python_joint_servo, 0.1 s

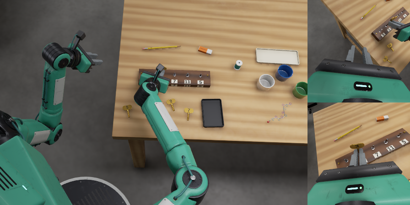R joints 76 -7 -100 70 -153 46 72, 684 267 66, 68 46 -58, 56 -83 0, 5. L joints 12 13 28 137 23 -113 172, 481 423 152, 64 4 -76, 6 -100 -1, 25. Torso joints 608. Camera 283 -223 1212, 24 32 -92, 81 -58 1
right.servo_j([1.334, -0.126, -1.750, 1.215, -2.670, 0.811, 1.260])
right.gripper.move(0.005)
left.servo_j([0.212, 0.227, 0.480, 2.384, 0.397, -1.974, 3.001])
left.gripper.move(0.025)
torso.move(0.608)

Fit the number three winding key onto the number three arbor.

right.servo_j([1.322, -0.143, -1.743, 1.203, -2.694, 0.861, 1.298])
right.gripper.move(0.000)
left.servo_j([0.212, 0.227, 0.480, 2.383, 0.397, -1.974, 3.001])
